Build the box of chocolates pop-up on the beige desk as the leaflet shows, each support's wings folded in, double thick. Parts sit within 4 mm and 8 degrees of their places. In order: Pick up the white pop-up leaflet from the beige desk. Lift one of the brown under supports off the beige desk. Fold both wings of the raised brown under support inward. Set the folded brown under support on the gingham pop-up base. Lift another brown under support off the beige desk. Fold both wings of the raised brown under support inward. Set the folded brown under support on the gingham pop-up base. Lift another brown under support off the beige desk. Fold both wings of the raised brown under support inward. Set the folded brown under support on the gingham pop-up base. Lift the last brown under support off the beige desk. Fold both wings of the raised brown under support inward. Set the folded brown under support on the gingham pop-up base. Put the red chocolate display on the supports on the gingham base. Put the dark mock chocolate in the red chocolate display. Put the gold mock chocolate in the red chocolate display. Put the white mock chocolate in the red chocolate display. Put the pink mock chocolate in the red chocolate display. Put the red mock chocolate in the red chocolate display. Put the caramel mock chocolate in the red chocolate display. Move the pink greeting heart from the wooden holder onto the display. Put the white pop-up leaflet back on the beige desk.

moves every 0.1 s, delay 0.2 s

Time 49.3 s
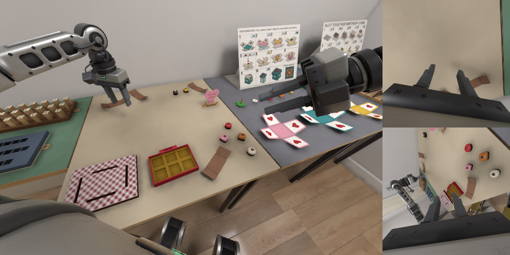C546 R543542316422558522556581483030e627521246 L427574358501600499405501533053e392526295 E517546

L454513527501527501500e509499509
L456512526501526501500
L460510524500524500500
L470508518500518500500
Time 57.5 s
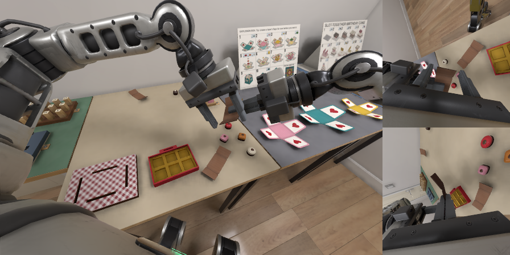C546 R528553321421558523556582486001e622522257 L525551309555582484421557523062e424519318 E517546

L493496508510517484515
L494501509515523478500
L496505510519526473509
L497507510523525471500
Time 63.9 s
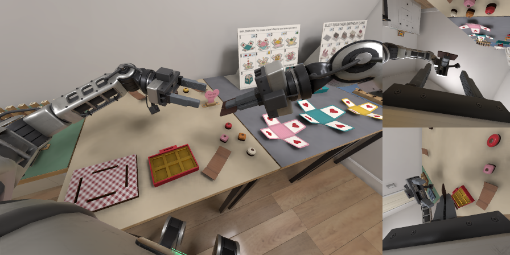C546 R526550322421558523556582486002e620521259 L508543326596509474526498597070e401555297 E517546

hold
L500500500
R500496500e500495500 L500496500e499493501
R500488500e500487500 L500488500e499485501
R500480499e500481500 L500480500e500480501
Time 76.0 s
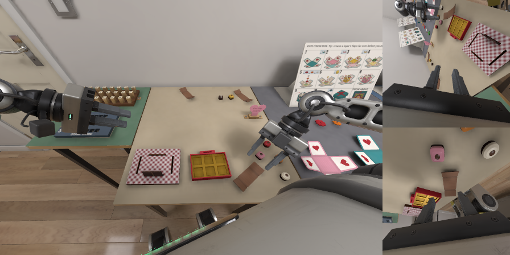C550 R559597300457584467568507427055e628533266 L457564313577557530447582479030e383549234 E480550

R504511501
hold
R500501501500500500500
R500500500
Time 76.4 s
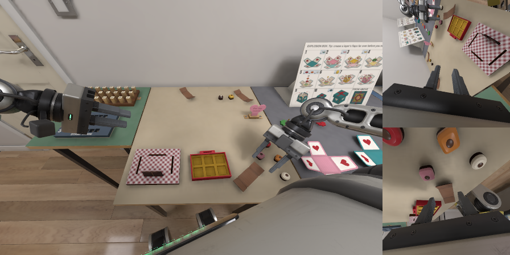C550 R563603300456583465562500421055e628532265 L457564313576557530447582479030e383549234 E480550

hold
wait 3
R499505500
R498510499
R499515499e499494511
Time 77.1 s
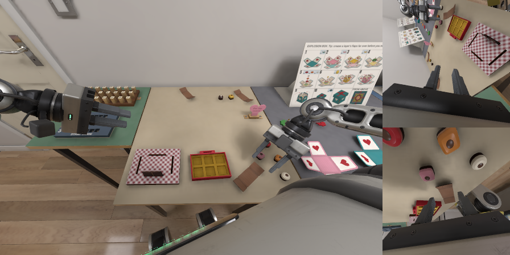C550 R563603300456583465562500421055e628532265 L457564313576557530447582479030e383549234 E480550

R499518499e498492515
R499515500e499493512
R500510500
hold
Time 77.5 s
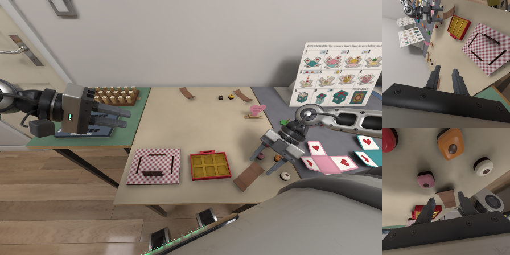C550 R563610300456583465562500421055e627529271 L457564313576557530447582479030e383549234 E480550

R500501500500500500486
hold
hold
hold
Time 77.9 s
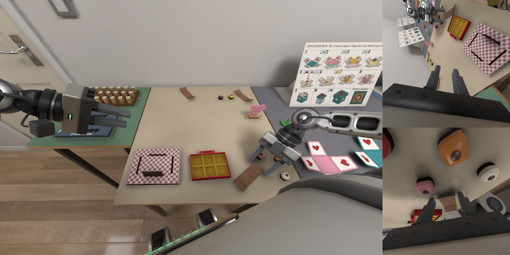C550 R563611300456583465562500421043e627529272 L457564313576557530447582479030e383549234 E480550

R500499500
R500495500
R500489500
R500480500
R499472500
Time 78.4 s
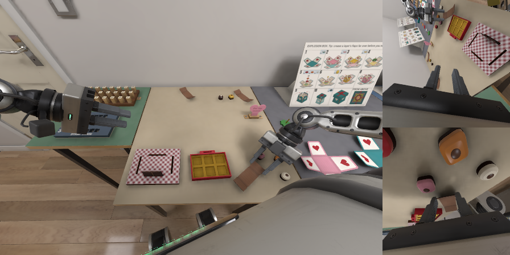C550 R563609300456583465562500421043e628529270 L457564313576557530447582479030e383549234 E480550

R497468501500499500500
R492468503501496501500
R479472507501491503500
R466477511502486504500
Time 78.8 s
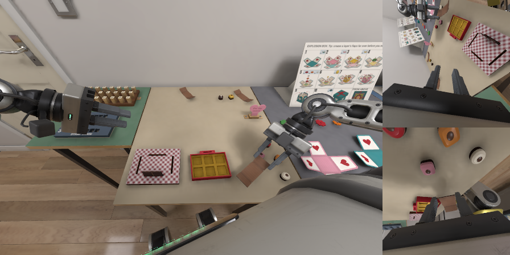C550 R562598300456583465563500422043e628529266 L457564313576557530447582479030e383549234 E480550

R455480515503482506500 L500500501
R449481518503480507500
R446482519503479508500
R446483519503479508500e462489561
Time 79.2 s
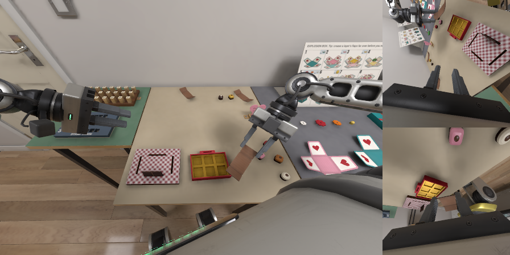C550 R546588305459581459578508438043e625528280 L457563313576557530447582479030e383549234 E480550

R446483518503479509500e457488556
R446482518503479510500
R446482518502480510500
R446482518502480510500
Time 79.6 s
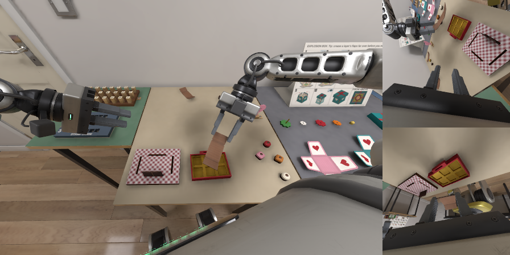C550 R522580313464578449592520466043e608523307 L457563313576557530447582479030e383549234 E480550

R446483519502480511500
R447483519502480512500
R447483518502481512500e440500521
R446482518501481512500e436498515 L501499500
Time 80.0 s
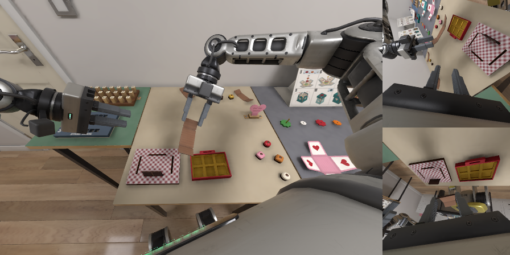C550 R499572320469574441593536496043e585522323 L457563313576557530447582479030e383549234 E480550

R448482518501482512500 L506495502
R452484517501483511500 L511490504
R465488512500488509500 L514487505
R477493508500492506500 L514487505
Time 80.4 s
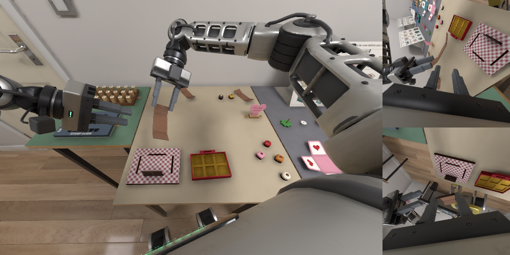C550 R476564327474570433583551522043e557522329 L459561314576557530447582479030e384549235 E480550

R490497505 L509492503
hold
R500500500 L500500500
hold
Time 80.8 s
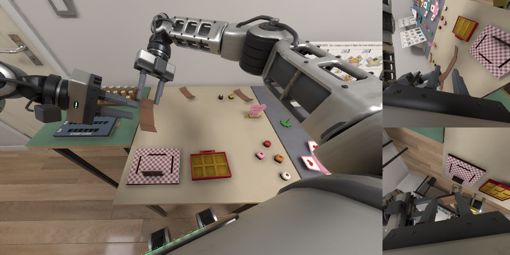C550 R467561330477568430576557530043e540523328 L463557316576557530447582479030e385547241 E480550

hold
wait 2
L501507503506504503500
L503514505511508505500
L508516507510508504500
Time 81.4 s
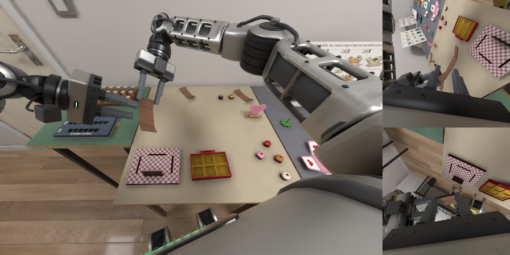C550 R467561330476568430577557530043e540523328 L463557316576557530446582481030e385547241 E480550

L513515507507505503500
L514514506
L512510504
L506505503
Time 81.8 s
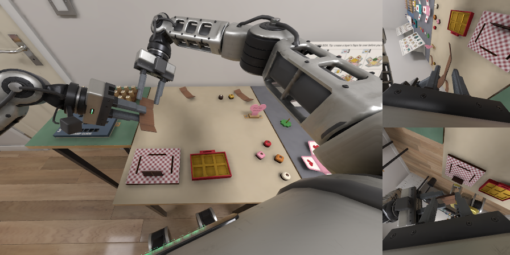C550 R467561330476568430577557530043e540523328 L467564319576558530440580497030e387551243 E480550

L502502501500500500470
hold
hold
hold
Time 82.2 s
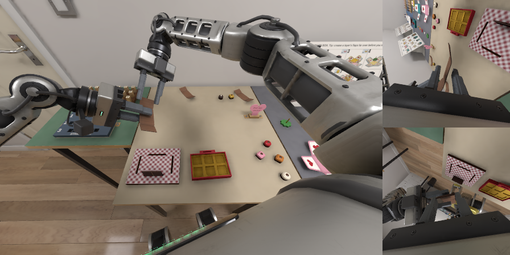C550 R467561330476568430577557530043e540523328 L469566320576558530440580497012e389552245 E480550

R500500500500500500519
hold
hold
hold
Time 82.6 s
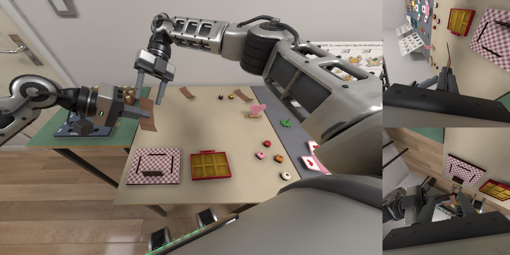C550 R467561330476568430576557530062e540523328 L469566320576558530440580497001e389552245 E480550

hold
R504495501
R507491501500502500506
R509493498497511500500
R510498496492521500515
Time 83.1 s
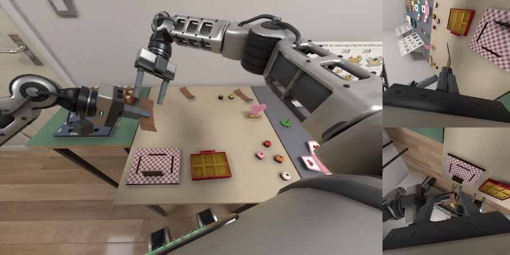C550 R469559330476568431577557529062e542522328 L469566320576558530440580497001e389552245 E480550

R509504495487530500500
R507508495484535501524e558512496
R507510494480535502500
R507510494477534503509
